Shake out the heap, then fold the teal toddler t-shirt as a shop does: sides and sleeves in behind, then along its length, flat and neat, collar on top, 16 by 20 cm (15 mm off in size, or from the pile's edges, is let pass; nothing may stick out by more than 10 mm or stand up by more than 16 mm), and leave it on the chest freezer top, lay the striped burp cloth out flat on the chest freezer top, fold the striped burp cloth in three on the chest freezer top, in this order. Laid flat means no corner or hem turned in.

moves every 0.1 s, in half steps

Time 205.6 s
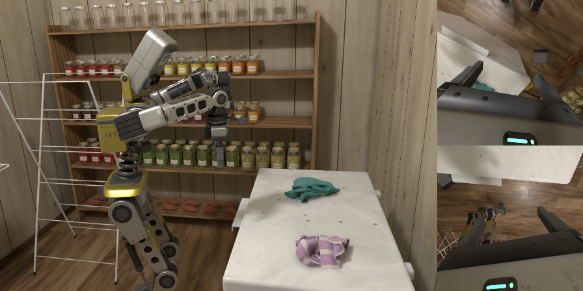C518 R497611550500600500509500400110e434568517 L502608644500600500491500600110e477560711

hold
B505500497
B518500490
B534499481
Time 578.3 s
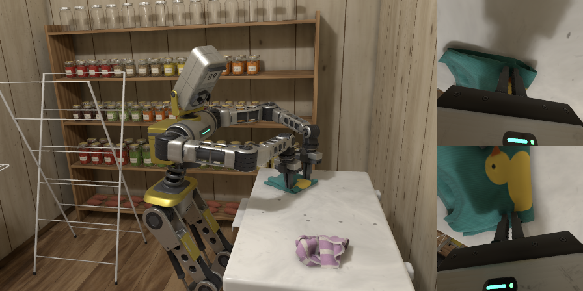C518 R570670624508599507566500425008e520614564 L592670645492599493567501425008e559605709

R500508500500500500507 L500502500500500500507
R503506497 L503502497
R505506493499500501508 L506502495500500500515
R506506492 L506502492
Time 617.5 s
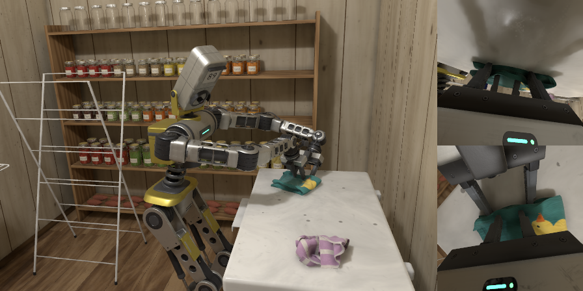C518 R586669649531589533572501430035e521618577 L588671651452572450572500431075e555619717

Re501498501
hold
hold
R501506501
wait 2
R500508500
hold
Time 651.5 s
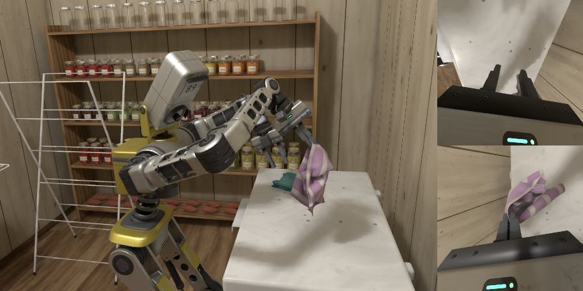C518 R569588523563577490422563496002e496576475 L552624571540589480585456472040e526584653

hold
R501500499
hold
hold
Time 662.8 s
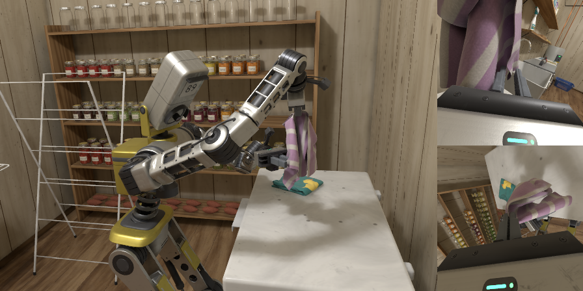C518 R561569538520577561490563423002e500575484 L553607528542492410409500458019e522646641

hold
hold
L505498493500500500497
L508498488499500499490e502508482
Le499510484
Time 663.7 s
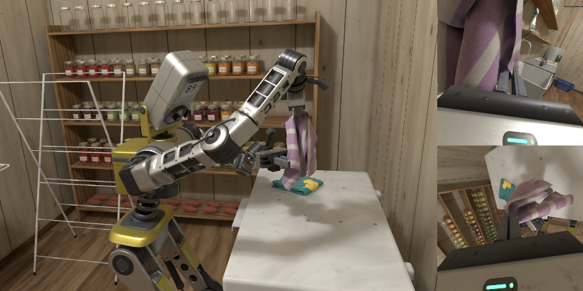C518 R561569538520577561490563423002e500575484 L554607526542491410409500458002e522647638

hold
hold
hold
hold
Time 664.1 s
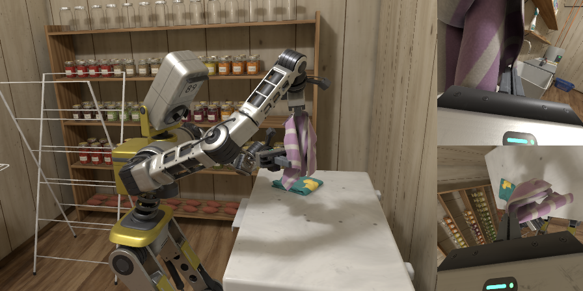C518 R561569538520577561490563423002e500575484 L554607526542491410409500458002e522647638

hold
hold
hold
hold
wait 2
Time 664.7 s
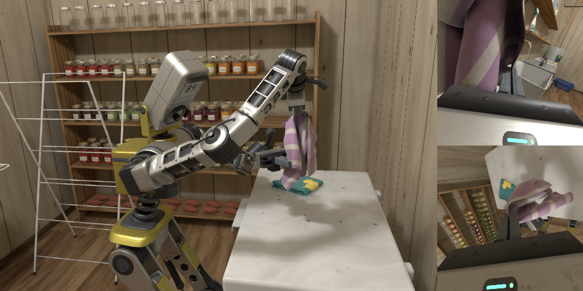C518 R561569538520577561490563423002e500575484 L554607526542491410409500458002e522647638

R502500493505512503500 L505496509511500498500
R502500487511524506500 L508490517521498497500
R502500482512528508500 L509486522526498496500
R502498482512528508500 L510488520527498494500
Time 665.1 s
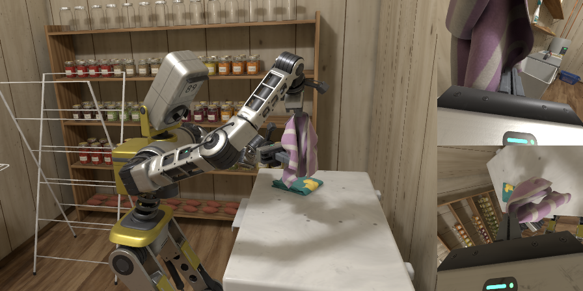C518 R561569535526574562478567429002e499578479 L555605529542501409410507458002e526639642

R502498482514528509500 L512488522527498494500
R502500482514530509500 L510488520526500496500
R502500482512530508500 L509488522526500496500
R504500483512528508500 L509488522527498494500
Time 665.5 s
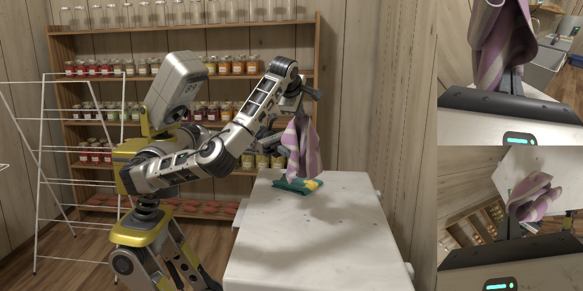C518 R562569532535570562460571443002e497581473 L558602534543517411410519460002e530626647

R504500483514528509500 L510488523527498494500
R504500480514530509500 L512488522527498494500
R504500480512530508500 L512488522526498496500
R502500482512528508500 L510486523526498496500e505454503
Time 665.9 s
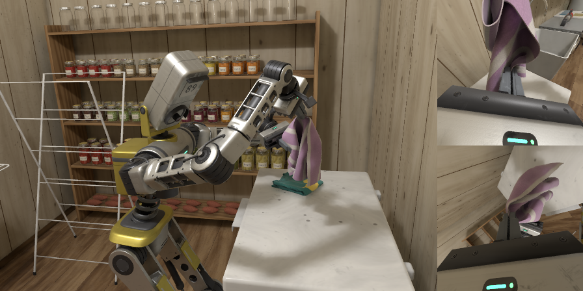C518 R562568528544566560445573460002e494583468 L560600538546532417412530463002e531616648

R502502482512528508500 L510486523527498494500e504452504
R502502482514530509500 L512486522527498494500
R504500483514530509500 L513482518526498496500
R504502486512528508500 L513476515526500496500
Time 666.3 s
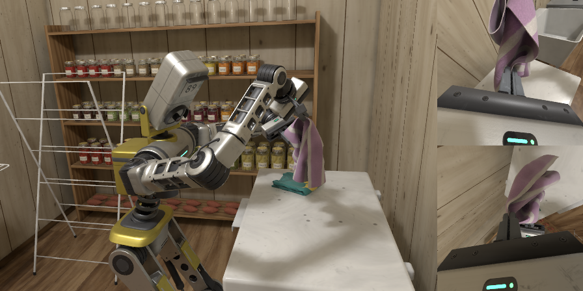C518 R563569524553564556434572480002e492584463 L562597543548545425414540469002e532606647

R503502489512528508500 L514472512527500494500
R502502490512530508500 L514472512527498494500
R502502490512530508500 L514472512524498494500
R505502490512530508500 L515472514524498494500
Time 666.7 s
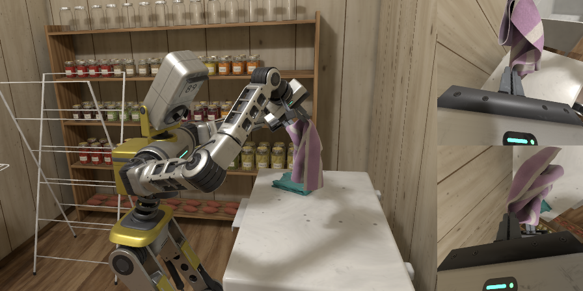C518 R563569522561562549428569502002e489584461 L565591546551557435416549477002e534597643

R503504489514530509500 L516472515527498494500
R503504489514528509500 L515472514527498494500
R503504489512528508500 L515472514526498496500
R502502490512530508500 L515472514526498496500
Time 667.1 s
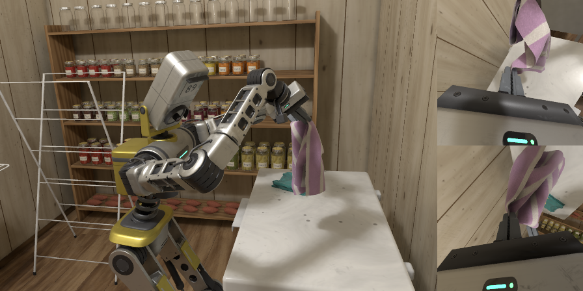C518 R564570519567562542426563524002e488584459 L569585549554566448418556486002e534588637

R501502489512530508500 L513470515527498494500
R502504487512530508500 L513470515526498493500
R502504487514528509500 L516470515524498494500
R502504490512526508500 L515472514523498496500
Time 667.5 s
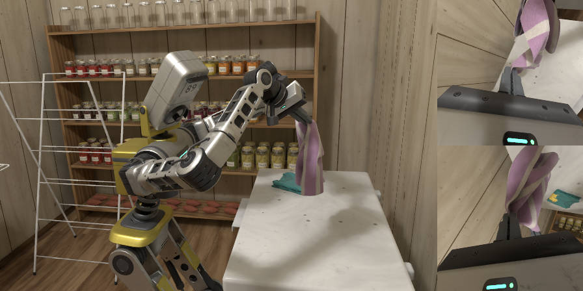C518 R565571517571562533430557543002e487582459 L571579551557572460420560495002e533580632

R502502493507518505500 L508482509516500497500
hold
hold
hold
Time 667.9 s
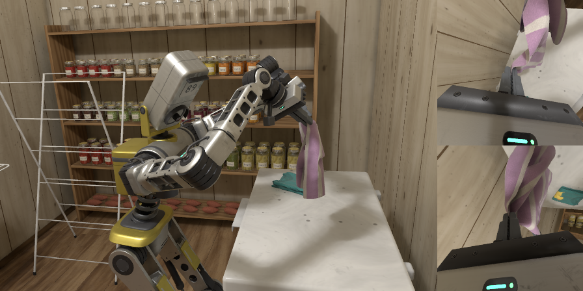C518 R565571516572563529433553552002e487582459 L573576553558574467421562500002e532577629

R500500500501500499500
hold
hold
hold
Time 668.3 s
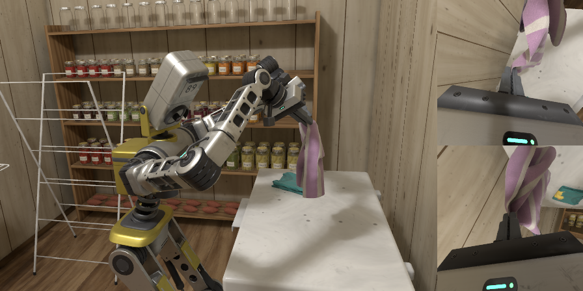C518 R565571516572562529433553553002e487582459 L573576553559574467422562500002e532577629

hold
hold
hold
hold
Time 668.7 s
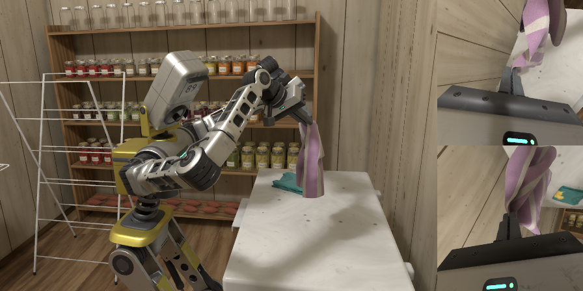C518 R565571516572562529433553552002e487582459 L573576553559574467422562500002e532577629

hold
hold
hold
hold
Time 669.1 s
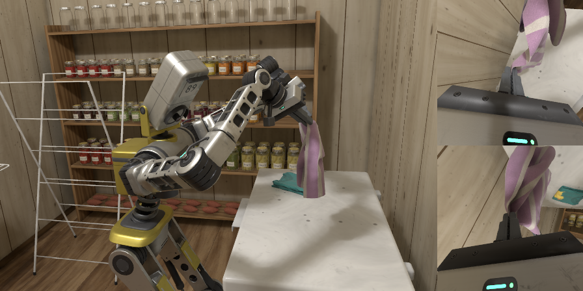C518 R565571516572562529433553552002e487582459 L573576553559574467422562500002e532577630

hold
R499500499500500500508
R497500494
R498500491
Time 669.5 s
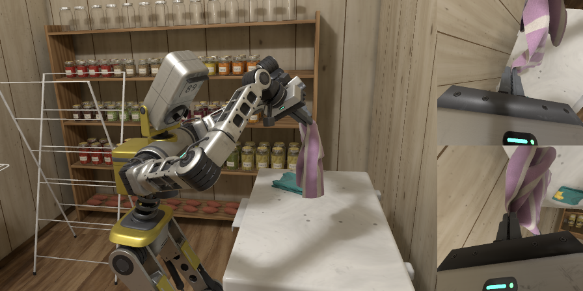C518 R565571516572562529433553552003e486582458 L573576553559574467422562500002e532577630

R498500489
R498500489
R498500489
R498500489
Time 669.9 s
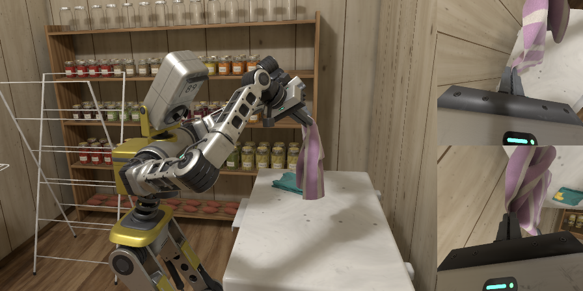C518 R564571514572562529433553552003e485583457 L573576553559574467422562500002e532577630

R498500489
R498500489
R498500489
R498500489
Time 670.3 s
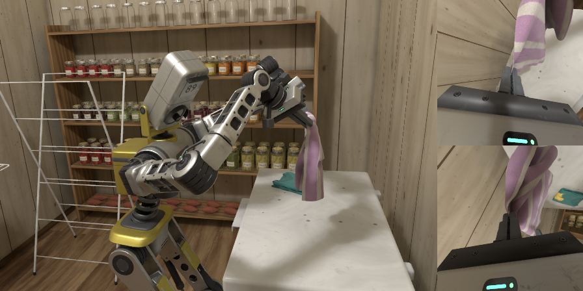C518 R564571511572563529433553552003e484583456 L573576553559574467422562500002e532577630

R498500489
R498500489
R498500489
R498500489
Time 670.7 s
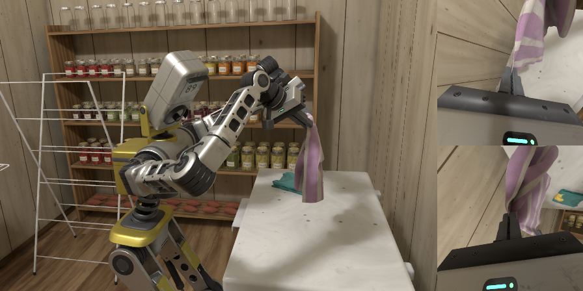C518 R563571509572563529433553552003e483584455 L573576553558574467422562500002e532577629

R498498486 L501500501
R498498486
R497498484
R498500483
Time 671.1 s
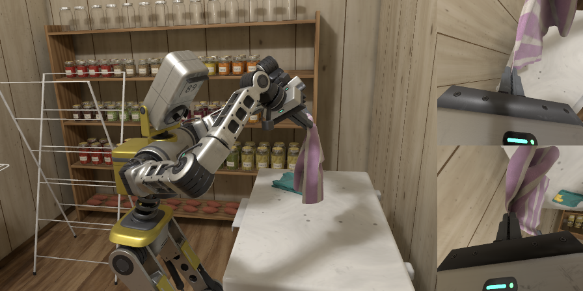C518 R563571507572562530433553552003e482584454 L573576552558574466422562500002e532577629

R498500483500502500508
R497498481
R497498481
R498498489
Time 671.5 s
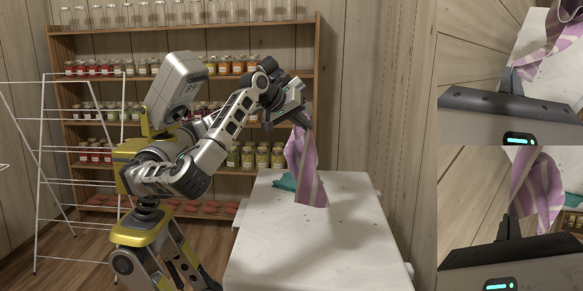C518 R562571503572562529433553553002e481585453 L573576553558574467422562500002e532577630

R498500489
R498500489
R498500489
R499500490
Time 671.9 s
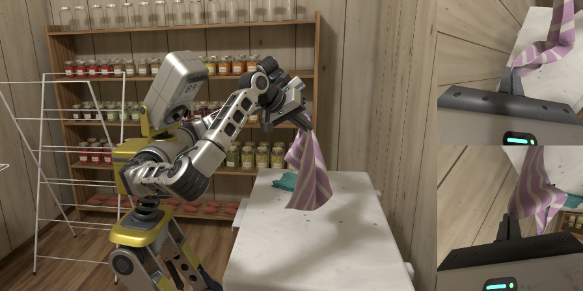C518 R562571501572562529433553553002e480585452 L573576553559574467422562500002e532577629

hold
R499500499
hold
hold
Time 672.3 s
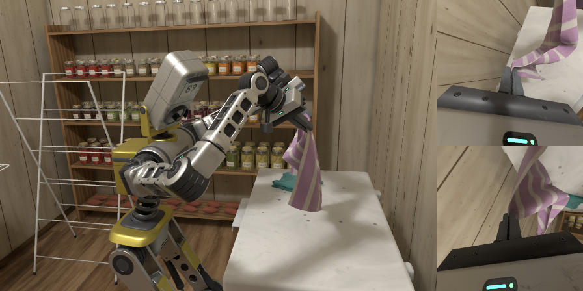C518 R561571500572562529433553553002e480585451 L573576553559574467422562500002e532577629

hold
hold
hold
hold
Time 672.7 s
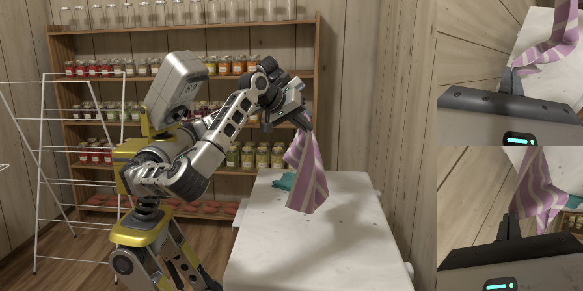C518 R561571500572562529433553553002e480585451 L573576553559574467422562500002e532577629

hold
hold
hold
hold
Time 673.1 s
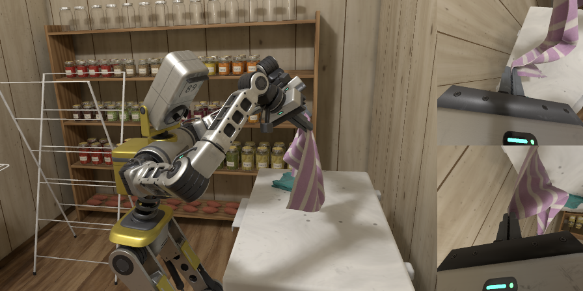C518 R561571500572562529433553553002e480585451 L573576553559574467422562500002e532577629

hold
hold
hold
hold
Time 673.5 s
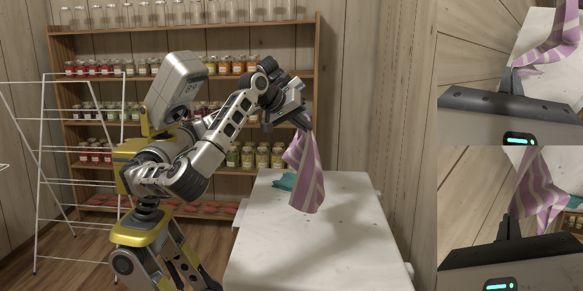C518 R561571500572562529433553553002e480585451 L573576553559574467422562500002e532577629

hold
hold
hold
hold
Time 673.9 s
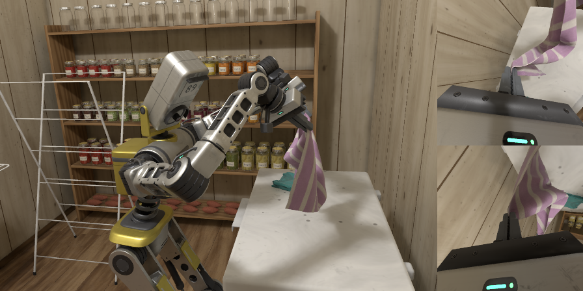C518 R561571500572562529433553553002e480585451 L573576553559574467422562500002e532577629

hold
hold
hold
R500500500500500500492 L500500500500500500497
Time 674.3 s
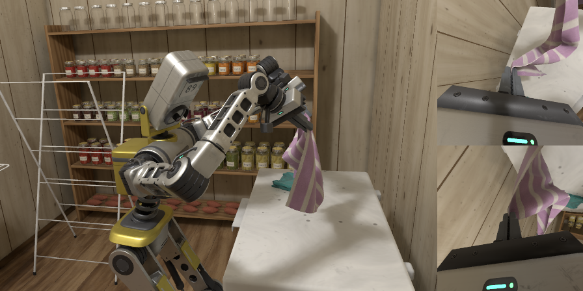C518 R561571500572562529433553553002e480585451 L573576553559574467422562500002e532577629

hold
R503502497 L503500503
R515512492499502499500 L519508512500498497500
R528524486495504497500e501506499 L536516525499498493500
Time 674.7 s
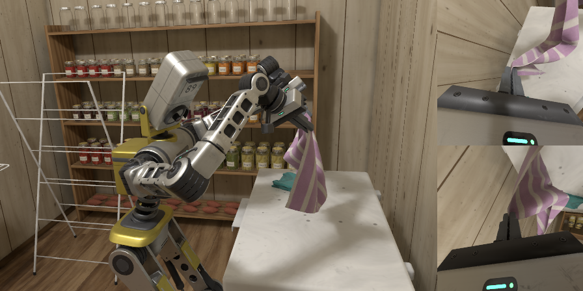C518 R562571500572562529433553552002e480586451 L573576553559574467422562500002e532578630

R536528484493504495500e501506499 L545520532499498493500
R536528484492504494500 L546518534499498493500
R535528482492504494500 L544518531499498493500
R533528483492504494500 L545520529499498493500
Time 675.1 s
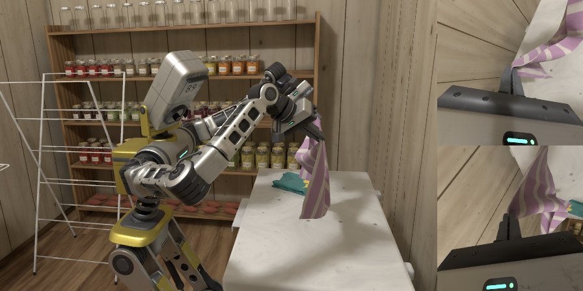C518 R570578496576561523437559551002e481588451 L584581560563570468425567498002e533582636

R535528485493504495500 L547518531498498491500
R535528485493504495500 L545518532498498491500
R535528482492504494500 L544518531499498493500
R532526485490504495500 L541518531499498493500
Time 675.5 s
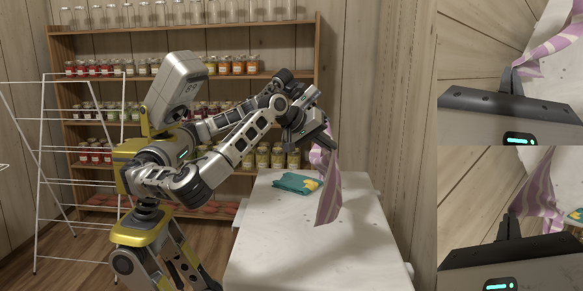C518 R577583493578560518440563550002e482591452 L592584566567567467429570496002e533587641

R520516490 L526510520
hold
hold
hold
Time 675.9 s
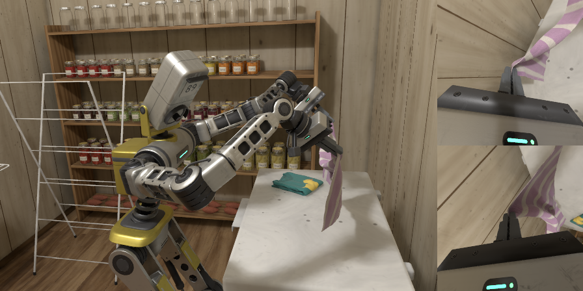C518 R580586491579559515442565548002e483591452 L597586569569565468430572495002e532588643

hold
hold
R500500500
L500498497
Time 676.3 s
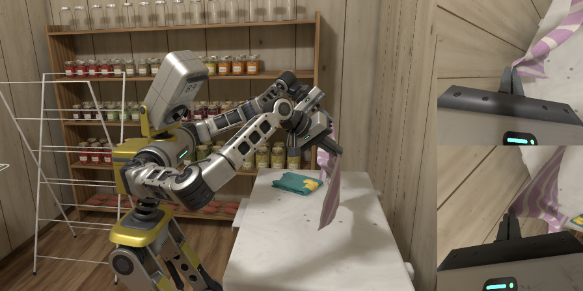C518 R580586491579559515442565548002e483591452 L597586569569565468430572495002e532588642

hold
L500500500
hold
hold
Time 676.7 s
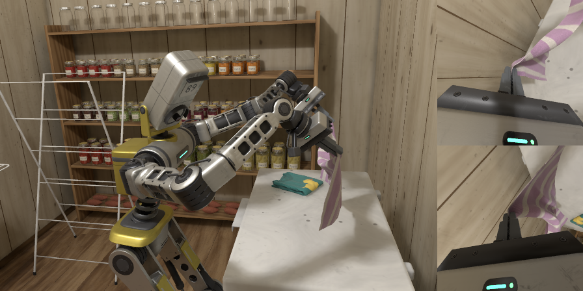C518 R580586491579559515442565548002e483591452 L597586569569565468430572495002e532588642

hold
hold
hold
hold
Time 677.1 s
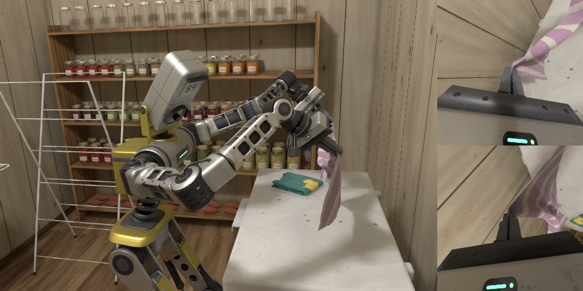C518 R580586491579559515442565548002e483591452 L597586569569565468430572495002e532588642

hold
hold
hold
hold
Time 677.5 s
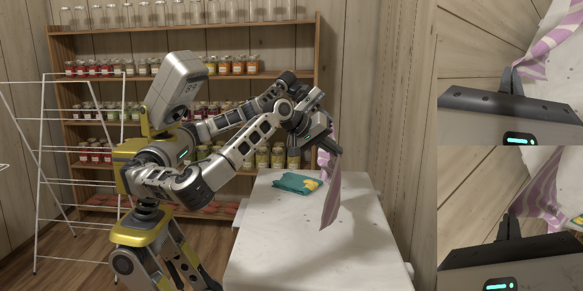C518 R580586491579559515442565548002e483591452 L597586569569565468430572495002e532588642

hold
hold
hold
hold
